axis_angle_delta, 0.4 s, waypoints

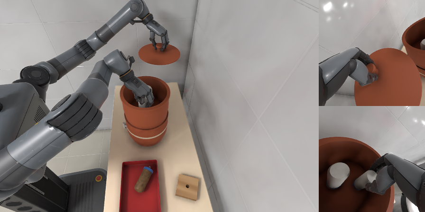R 520 131 328, 1 0 -100, 73 -68 0, 39, tips 15 19 123, 26 75 124, 6 74 125, -14 43 57. L 655 426 428, 8 -6 -100, -81 58 -10, 19, tips 17 -29 123, 25 -65 125, 6 -64 124, -14 -58 121. Camera 471 -431 908, 15 66 -74, 98 -20 2

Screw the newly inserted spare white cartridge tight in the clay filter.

right position: 0.0 0.1 0.6; rotation: 0.72 0.50 0.48 0.2; gripper: 4.2; thumb: -0.1 -0.1 0.0; index: 0.0 0.2 0.0; middle: 0.0 0.2 0.0; ring: 0.0 0.0 0.0
left position: 0.0 0.0 0.2; gripper: 0.4; thumb: 0.5 -3.6 -1.6; index: -0.2 2.5 -1.0; middle: 0.0 1.5 -0.7; ring: 0.0 0.0 0.0
